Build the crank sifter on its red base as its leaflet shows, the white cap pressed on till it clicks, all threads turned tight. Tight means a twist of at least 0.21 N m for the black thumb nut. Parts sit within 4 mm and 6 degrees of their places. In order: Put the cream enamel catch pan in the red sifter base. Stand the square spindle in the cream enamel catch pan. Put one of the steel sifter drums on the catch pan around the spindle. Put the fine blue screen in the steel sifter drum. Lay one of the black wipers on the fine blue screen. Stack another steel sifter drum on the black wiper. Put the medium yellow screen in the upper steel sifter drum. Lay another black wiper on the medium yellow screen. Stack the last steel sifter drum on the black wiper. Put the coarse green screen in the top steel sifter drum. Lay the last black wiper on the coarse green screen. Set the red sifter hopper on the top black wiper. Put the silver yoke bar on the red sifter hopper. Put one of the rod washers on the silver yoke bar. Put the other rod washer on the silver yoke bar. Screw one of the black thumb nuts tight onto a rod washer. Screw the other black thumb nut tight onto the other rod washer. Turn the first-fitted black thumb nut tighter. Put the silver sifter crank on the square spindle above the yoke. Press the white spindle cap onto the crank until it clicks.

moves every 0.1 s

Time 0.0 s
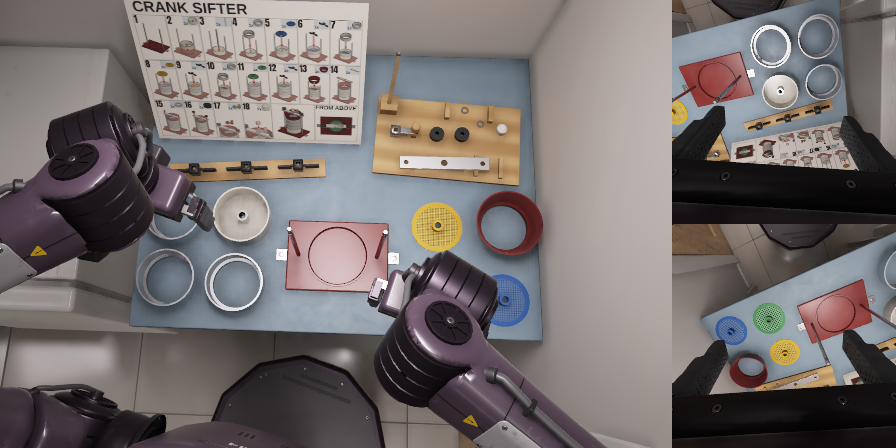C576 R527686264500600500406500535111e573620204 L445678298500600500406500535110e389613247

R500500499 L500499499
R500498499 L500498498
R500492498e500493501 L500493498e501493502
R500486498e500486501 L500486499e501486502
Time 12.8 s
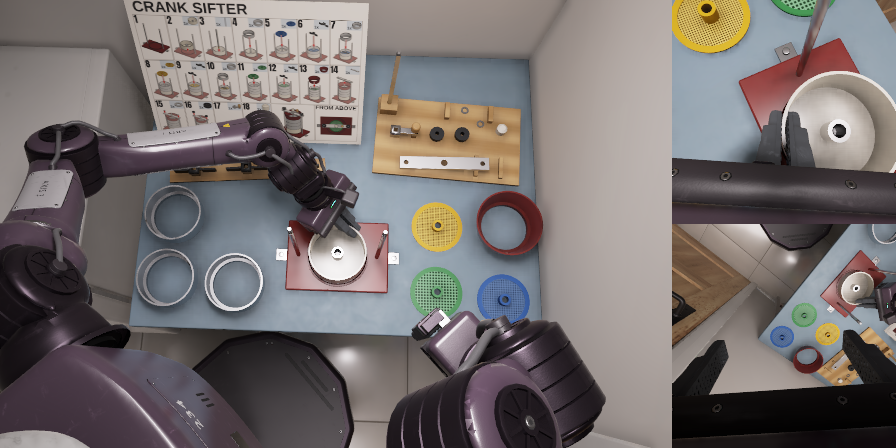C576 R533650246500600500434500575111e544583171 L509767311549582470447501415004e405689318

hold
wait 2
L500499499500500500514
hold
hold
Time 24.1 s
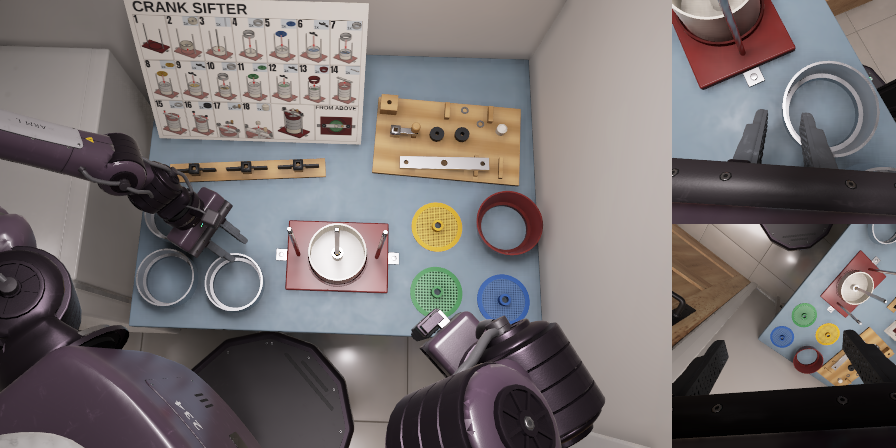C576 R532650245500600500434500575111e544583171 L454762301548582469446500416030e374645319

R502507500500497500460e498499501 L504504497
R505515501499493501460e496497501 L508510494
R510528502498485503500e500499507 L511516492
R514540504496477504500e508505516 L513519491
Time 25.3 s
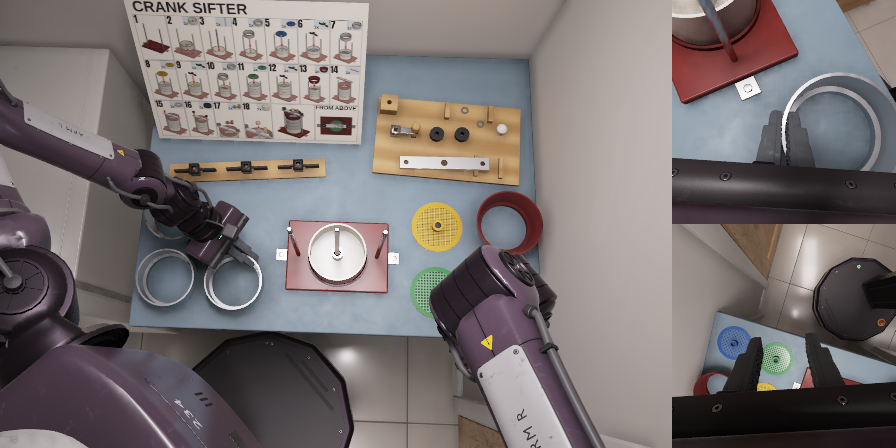C576 R550698252511596475409500459041e546592204 L460771298548582469446500416004e385651326

R518536505494461495500e500520530 L500499498
R518534506495461494500e502521525 L499498498
R517533506496460493500e505522520 L499492498
R517534507497460492500e508525516 L500484500
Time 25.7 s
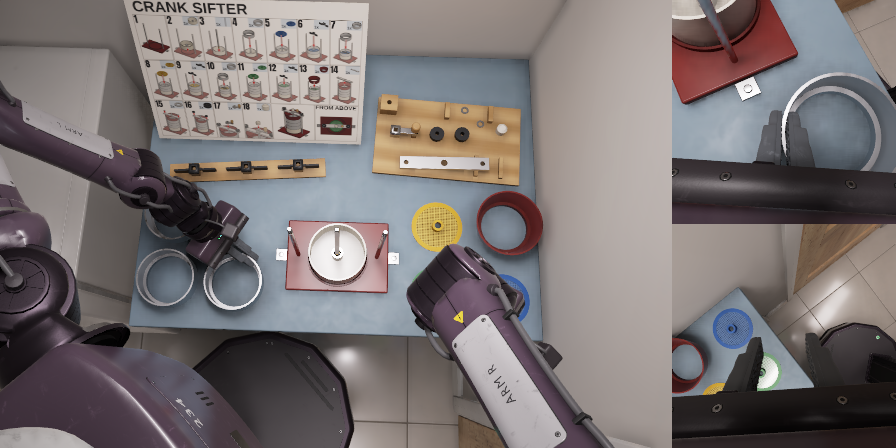C576 R558714255533592479449499414041e547600214 L460770298549582469446500416004e383650326

R517534509498460491500e516532508 L499472505
R516534510499461491500e525540498 L499460512
R516535510501461491500e529543488 L499453519
R516535511502460491500e531544477 L501450523
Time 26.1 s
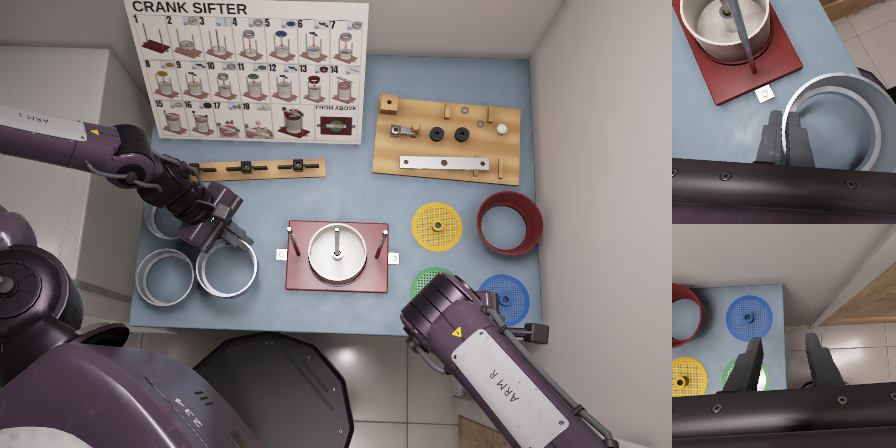C576 R566730260551586503507500400041e557616214 L460754304549582470446501416004e372644318

R515535512503461492500e526536472 L504450524
R514535512505464493500e516520476 L507453523e492494491
R512531511505468494500e513515477 L509459519e498496497
R510526510505473495500e515522469 L510466515
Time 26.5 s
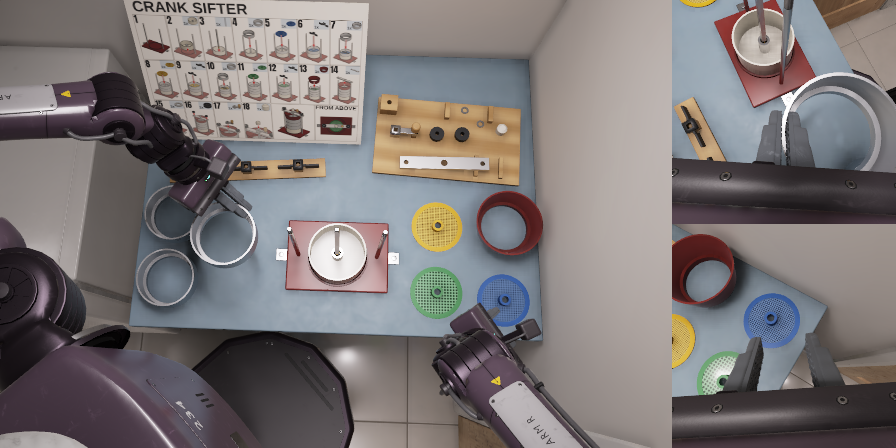C576 R572746265549580535558499419041e565628204 L462733313548582469446500416004e366641312

R510526509505476496500e516533460 L512468513
R511529510506475497500e513539465 L518466511
R514535512507472497500e506543472 L527460511
R514533511507475497500e501540484 L536460508
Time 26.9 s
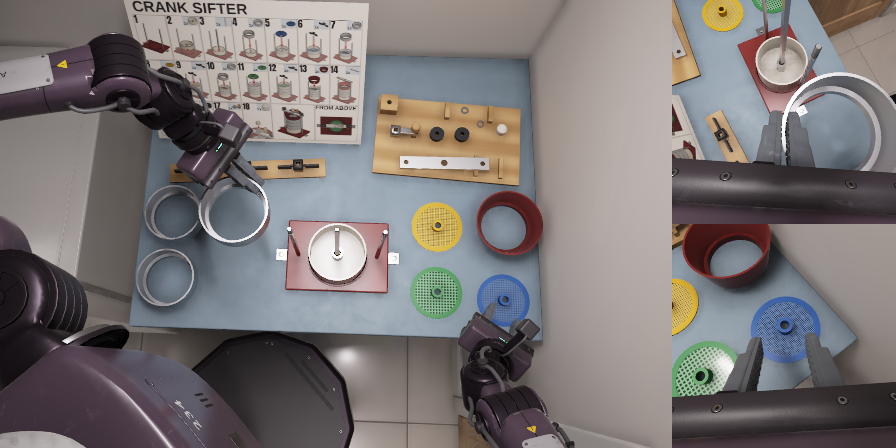C576 R576758270538575554582500443041e570645190 L469720319548582469446500416004e369642315

R510521509505484498500e499529490 L545465502
R505510506503491499500e498517495 L550473495
R501503502 L551482488
R500498500 L550491482
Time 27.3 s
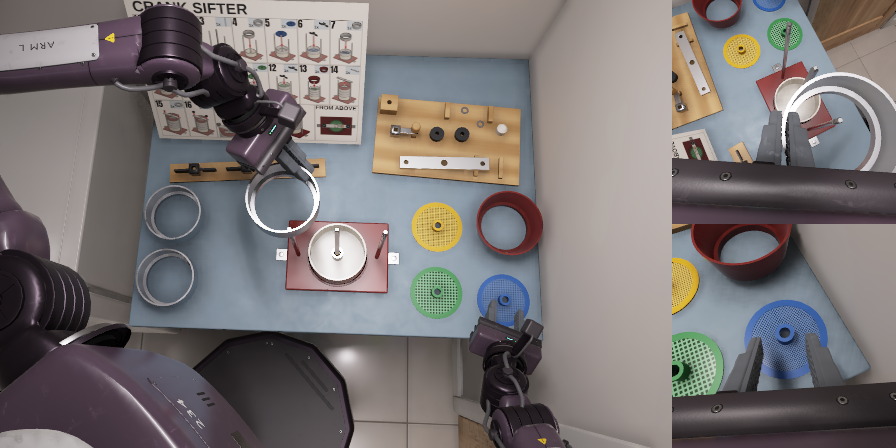C576 R580767273527571565593499462041e570653187 L489706319548582469446500416004e385641327

L546502479
L537509482
L522515488
L509524493
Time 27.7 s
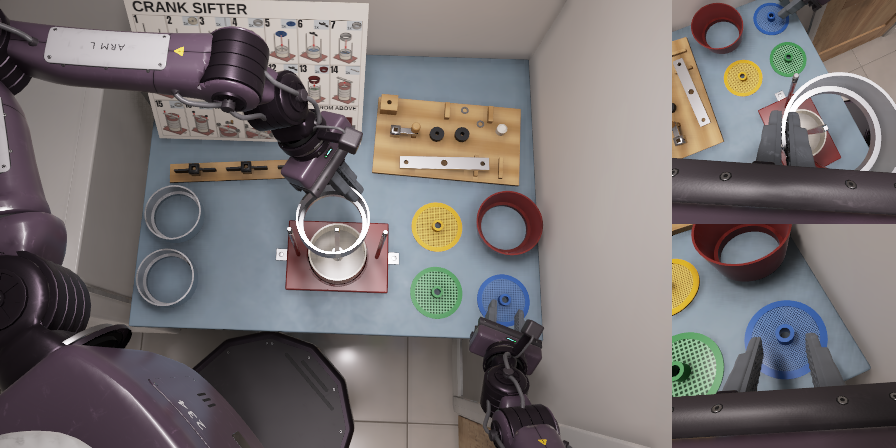C576 R580767273527571565593500462041e570653187 L509709311548582469446500416004e401642334

L501535497
L498544499
L498547500
L499547500
